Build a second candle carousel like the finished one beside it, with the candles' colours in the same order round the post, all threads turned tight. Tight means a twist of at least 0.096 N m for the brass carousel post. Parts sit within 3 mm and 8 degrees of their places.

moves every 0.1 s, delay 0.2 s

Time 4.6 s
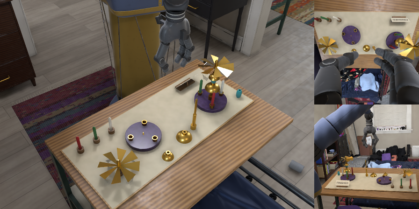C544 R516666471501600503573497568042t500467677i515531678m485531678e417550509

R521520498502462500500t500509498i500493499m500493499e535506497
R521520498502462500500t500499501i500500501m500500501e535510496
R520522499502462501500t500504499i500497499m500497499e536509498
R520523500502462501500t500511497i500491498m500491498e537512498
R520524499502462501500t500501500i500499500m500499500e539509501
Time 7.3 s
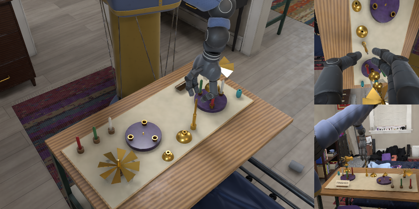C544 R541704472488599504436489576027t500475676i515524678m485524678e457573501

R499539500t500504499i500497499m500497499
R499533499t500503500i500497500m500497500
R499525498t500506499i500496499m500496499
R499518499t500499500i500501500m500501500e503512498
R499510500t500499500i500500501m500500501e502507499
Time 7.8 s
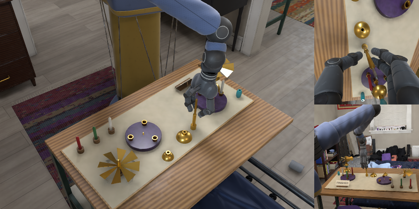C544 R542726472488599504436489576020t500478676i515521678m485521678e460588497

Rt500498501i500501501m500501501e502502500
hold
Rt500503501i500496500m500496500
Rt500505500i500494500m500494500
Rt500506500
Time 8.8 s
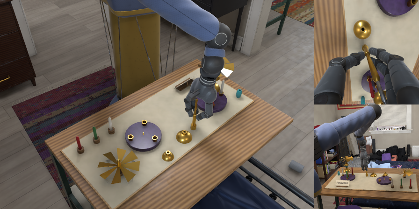C544 R541729472488599504436489576007t500485677i515515679m485513679e459591496

Rt500513495i500488496m500493497
Rt500520491i500483493m500489494
Rt500519491i500481492m500489494
Ri500480491
Rm500495498
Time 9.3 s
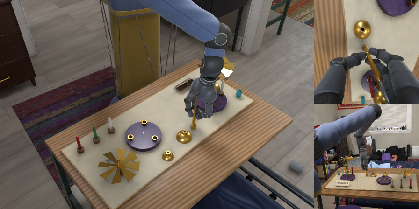C544 R541729472488599504436489576000t500488676i515515679m485503675e459591496

hold
hold
R500492498
R499483498500499500500
R494476498500494500500
R488473496500488500500
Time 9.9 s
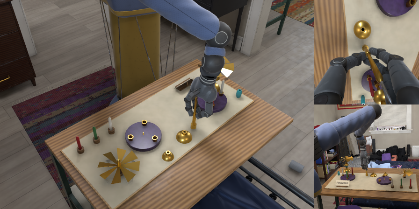C544 R541726472488599504436489576000t500488676i515515679m485500674e459590497

R479474494500481500500
R471477493501475501500e477479502
R466481492501472501500
R465486491501470501500
R466488491500469501500e472485502
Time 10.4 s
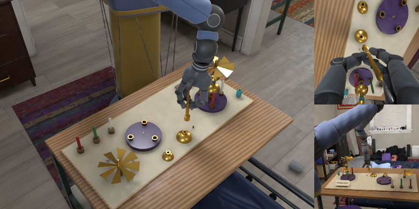C544 R531712470487599500414489550000t500488676i515515679m485500674e450578498

R465491492500468501500e468489501
R465494491500468501500e465493500
R464496491500467501500e462496500
R463500491500468501500e464494503
R463501491500469501500e461498503
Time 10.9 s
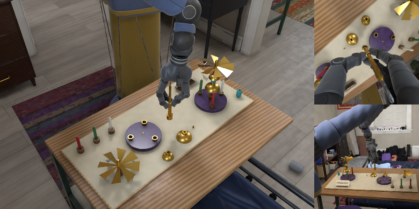C544 R512706466489599491401488493000t500488676i515515679m485500674e431572498

R463504491500470501500e456504502
R463509490500471500500e457506503
R466514491500475500500e458515501
R472518493500480500500e465519500
R481522494500486500500
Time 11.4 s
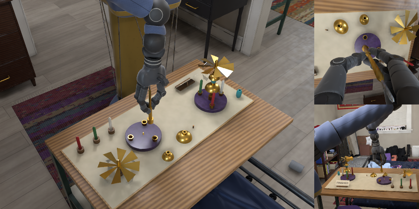C544 R492708461494599485421487441000t500488676i515515679m485500674e406574499

R491524496500492500500
R497521498500496500500t500516493i500479491
R499517499
R499509499
hold
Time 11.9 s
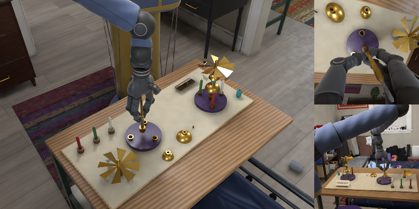C544 R485718459497599484433486427000t500488676i515515679m485500674e396583498

hold
hold
R500502499
R500503499
R500504500499500499500
R501504500499500498500
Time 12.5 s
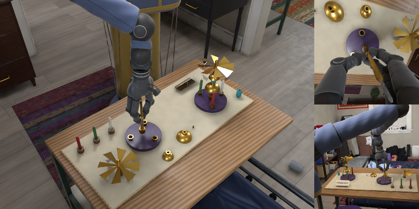C544 R485719459497599484433486427000t500488676i515515679m485500674e396585498

R501503500500500497500
R500504499
R499505499e497507499
R500507499e496511498
R500507499e498511498
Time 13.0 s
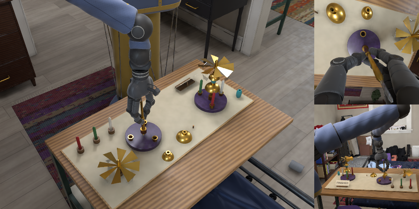C544 R486721460500599483433488427000t500488676i515515679m485500674e394586498

R499507499e499506499
R499502499e503493501
hold
hold
hold
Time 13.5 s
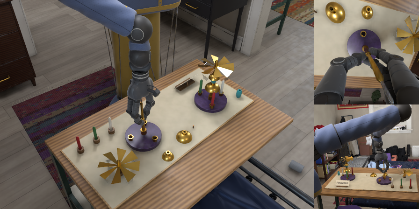C544 R486722460500599483433488427000t500488676i515515679m485500674e392590497

hold
hold
R499500499i500478490
R500499499
R500499498
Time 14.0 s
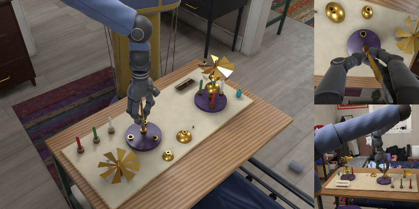C544 R486722460500599483433488427000t500488676i515515679m485500674e392589497

R500499498
hold
hold
R499502499
hold
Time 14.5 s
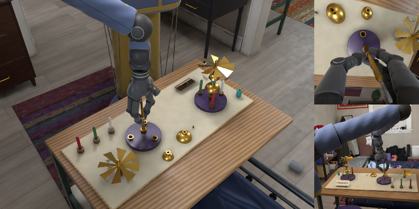C544 R486720460500599483433488427000t500488676i515515679m485500674e392589498

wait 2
R500501499
R500500500
hold
R499503499
R499505499
R499507499
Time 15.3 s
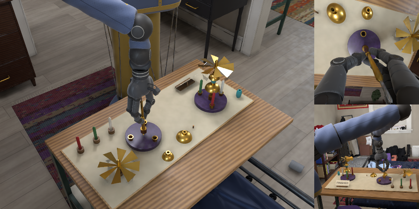C544 R486720460500599483433488427000t500488676i515515679m485500674e392588498

R499508499
R500508498
R500507498
R499506499
R499504499500499499500
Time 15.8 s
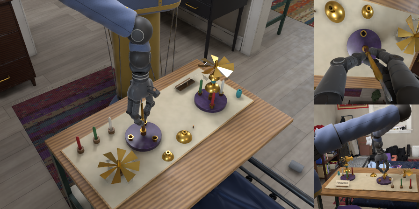C544 R486723460500599484433488427000t500488676i515515679m485500674e392590497

hold
hold
R500502499500505500500t500517492i500476489m500495497
R501502499500511500500t500519491i500475488m500494496
R502502500500521500500
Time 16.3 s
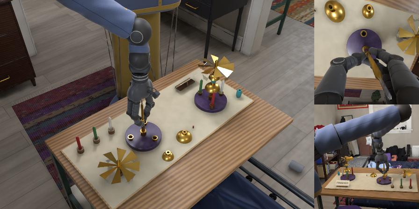C544 R486724460501599484433488427000t500488676i515515679m485500674e392591497

R503502500500530500500m500494497
R504502499500538500500e521501495
R504502499500544500500e525504494
R505502498500548500500e523507494
R504502497501550499500e519509495
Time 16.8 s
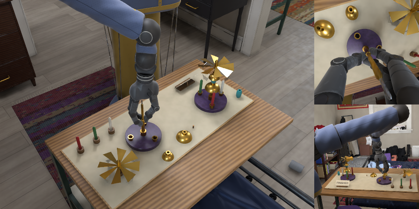C544 R487724460493599486405489471000t500489676i515515679m485500673e398593495

R504502496501551499500
R504501496501552498500
R503502495500554497500
R502502494500554497500e496512499
R501501494499553497500
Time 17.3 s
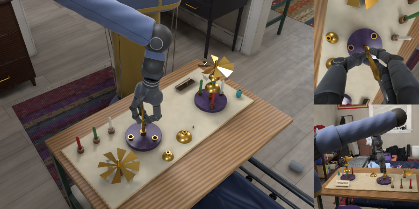C544 R489724459487599499422491561000t500489676i515515679m485500673e405600493

R501502494498552497500
R500502494498551497500
R499502494498550498500e485509502
R498502495498549498500
R498502495497548499500
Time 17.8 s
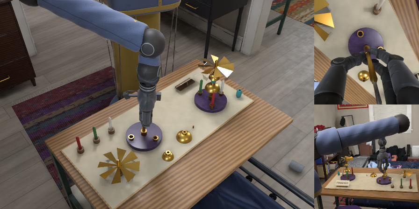C544 R489724457495600506508495600000t500489676i515515679m485500673e399609493

R497502496497547499500
R497502496497547500500e488506502
R496502497497547500500e491504503
R496502497497547501500e493504502
R495501498497547501500e494507501
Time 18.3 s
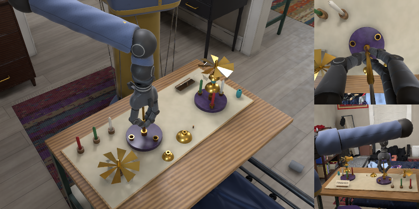C544 R488724456500600503583498555000t500488677i515515678m485499673e392615494

R496502498498547501500e495505501
R496502499499546501500e496503500
R496502501500544501500e499492500
R496502501500544501500e500488500
R496502502500544501500e498496500
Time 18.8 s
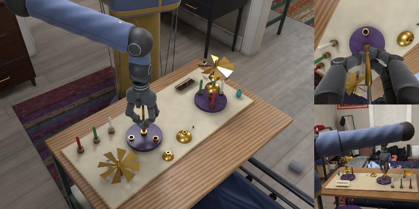C544 R486724456501600500596499471000t500488677i515514678m485499673e388620495

R497502502500546501500e498503500
R497502502500543501500e499495500
R498502502500538501500e502479500
R499503501500529501500t500510496i500487495m500497499e508472499
R499502501500519501500t500499500i500499500m500499500e506472500
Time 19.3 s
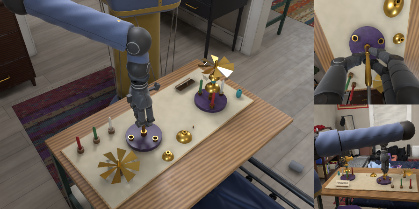C544 R485724457501600500544499410000t500488677i515514678m485499673e387618495

R499503500500510500500t500499500i500501500m500502500
Rt500497500i500502500m500503500e503491500
Rt500497500i500503500m500504500
R499503499t500492499i500507499m500512501
Ri500507499m500514503
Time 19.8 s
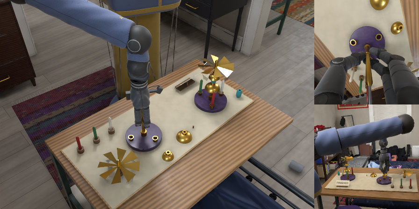C544 R485724458500600499520499402002t500485677i515517679m485501674e388609495

Ri500504500m500514504
Rt500499500i500498500m500509503
R500502499501500500500m500505501e503492500
Rm500503501e504488500
R500502498500496500500e505486500
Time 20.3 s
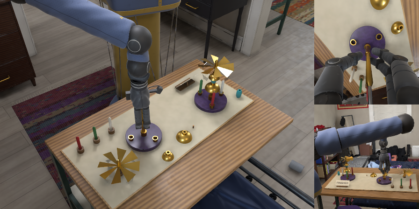C544 R485724458500600500520500402019t500478676i515522678m485517677e389608495

R500502497500490500500e506486500
R500501496500480500500m500501500
R500501495500470500500
R501502495500461500500e508486500
R502501495501455500500e511482500
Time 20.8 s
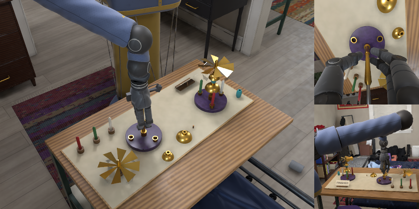C544 R485723457500600500541500409019t500479676i515520678m485520678e391603495

R503500495501455500500e511483500
R504501497500456500500e506491500
R503502497500456500500
R503502498500454500500
R503501498500451500500e510483501
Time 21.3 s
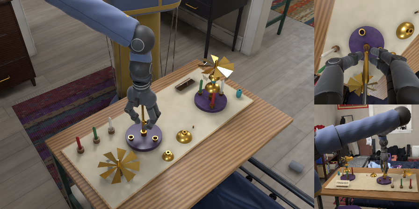C544 R487723455500600500595500468019t500479676i515520678m485520678e395598495

R503502500501451500500
R503502501501451500500
R503502501500451499500e510482502
R501502501500450500500
R501501502501449500500e511479503
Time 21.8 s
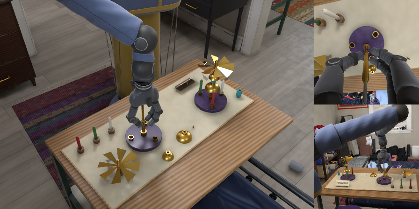C544 R489723456500600500583500556019t500479676i515520678m485520678e399592495

R501502503501449500500
R500502503500449500500e510480504
R499502503500449499500
R498501502501449499500e511478505
R497501502501449500500
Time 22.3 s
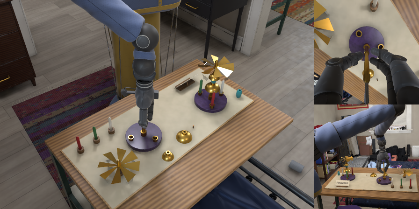C544 R490723458500600500501500600019t500479676i515520678m485520678e405583496

R498502502500449500500
R497503502500449500500e512479506
R495502500501449500500
R495501499501449500500
R495502500500450499500e513479507
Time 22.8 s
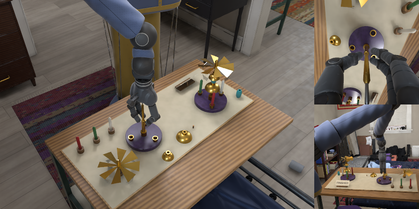C544 R488723459500600500418500557019t500479676i515520678m485520678e410573499

R496501499500451499500e509483506
R496501498501453500500t500504500i500495500m500495500e503492503
R496502497501454500500e499496502
R497503497500455500500t500505500i500495500e498498501
R498502497500459500500t500499500i500495500m500495500e491504499
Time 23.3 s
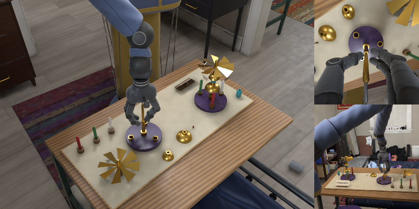C544 R486723459500600500405500468015t500480676i515518678m485518678e414566501

R498502497500464500500t500499500i500495500m500495500e484512497
R497503497501474500500i500495500m500495500e483514497
R498503498501483500500i500499500m500495500
R500502498500491500500m500495500
R501502499500498500500t500507498i500494498m500496498
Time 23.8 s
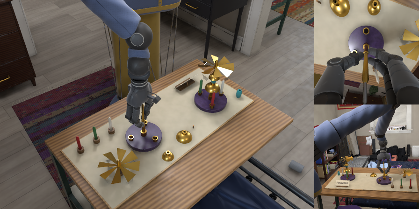C544 R485723458500600500443500418009t500481677i515513679m485511678e408572499

R500502500500505500500t500513495i500489495m500493496
R500502500500510500500t500510496i500490496m500496497
R500502500500518500500t500509496i500488495m500496498
R501502501500527500500t500509496
R503502501500538500500t500508497i500489496
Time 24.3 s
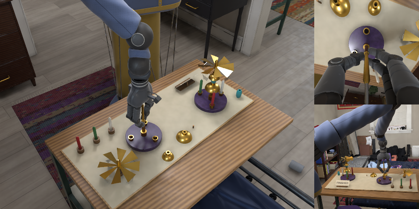C544 R486723459500600499439499421001t500485676i515513678m485504675e408573499

R504502501500546500500i500488496
R504502500500549500500t500511496i500486495m500498500
R504502499500550499500t500513494i500484493m500496498
R505502498500549499500t500516493i500481492m500494497e496512497
R504502497500550500500t500517492i500479491m500493497e497509498
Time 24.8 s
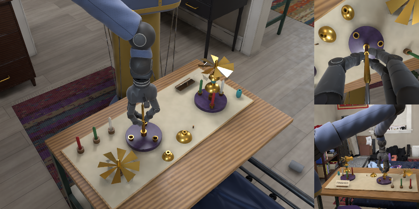C544 R487723460500600500401499489000t500486676i515513679m485501674e403581497

R504502496500550500500t500518491i500478490m500493497e497510498
R503502496500550500500t500518491i500477490
R503502495500550500500m500494497
R502502495500550500500
R501502494499549500500e496509499
